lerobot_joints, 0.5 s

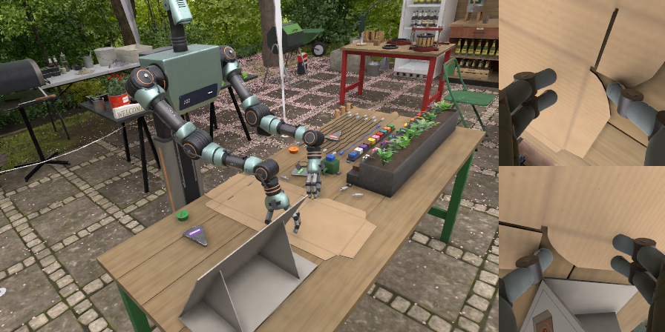R joints 38 -9 50 -12 -68 -17, 688 -165 29, 35 -5 -93, 86 42 30, 57, tips 0 -37 145, 12 37 147, -12 36 147. L joints 36 -5 52 20 -71 -79, 664 91 32, 28 -41 -87, -15 87 -46, 48, tips 0 33 145, 12 -32 147, -12 -32 147. Torso joints 748. Base. Camera 1243 -953 832, -58 65 -48, 77 63 -8
{"right_j1.pos": 38.3, "right_j2.pos": -8.9, "right_j3.pos": 49.8, "right_j4.pos": -12.4, "right_j5.pos": -68.0, "right_j6.pos": -17.4, "right_grip.pos": 45, "right_thumb_x.pos": 0.0, "right_thumb_y.pos": -37.4, "right_thumb_z.pos": 145.4, "right_index_x.pos": 11.5, "right_index_y.pos": 37.1, "right_index_z.pos": 146.7, "right_middle_x.pos": -11.5, "right_middle_y.pos": 36.4, "right_middle_z.pos": 146.5, "left_j1.pos": 36.0, "left_j2.pos": -5.4, "left_j3.pos": 52.1, "left_j4.pos": 20.3, "left_j5.pos": -70.6, "left_j6.pos": -78.6, "left_grip.pos": 38, "left_thumb_x.pos": 0.0, "left_thumb_y.pos": 33.1, "left_thumb_z.pos": 145.3, "left_index_x.pos": 11.5, "left_index_y.pos": -32.0, "left_index_z.pos": 146.6, "left_middle_x.pos": -11.5, "left_middle_y.pos": -32.0, "left_middle_z.pos": 146.6, "t1.pos": 748.2, "forward.pos": 0.0, "left.pos": 0.0, "turn_left.pos": 0.0}

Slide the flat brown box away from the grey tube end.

{"right_j1.pos": 38.6, "right_j2.pos": -8.8, "right_j3.pos": 48.4, "right_j4.pos": -12.2, "right_j5.pos": -67.2, "right_j6.pos": -17.2, "right_grip.pos": 51, "right_thumb_x.pos": 0.0, "right_thumb_y.pos": -43.6, "right_thumb_z.pos": 146.1, "right_index_x.pos": 11.5, "right_index_y.pos": 38.0, "right_index_z.pos": 146.7, "right_middle_x.pos": -11.5, "right_middle_y.pos": 36.7, "right_middle_z.pos": 146.6, "left_j1.pos": 36.5, "left_j2.pos": -5.3, "left_j3.pos": 50.5, "left_j4.pos": 20.7, "left_j5.pos": -70.0, "left_j6.pos": -78.8, "left_grip.pos": 42, "left_thumb_x.pos": 0.0, "left_thumb_y.pos": 38.4, "left_thumb_z.pos": 146.1, "left_index_x.pos": 11.5, "left_index_y.pos": -32.7, "left_index_z.pos": 146.9, "left_middle_x.pos": -11.5, "left_middle_y.pos": -32.7, "left_middle_z.pos": 146.9, "t1.pos": 747.8, "forward.pos": -134.2, "left.pos": -1.5, "turn_left.pos": 0.1}
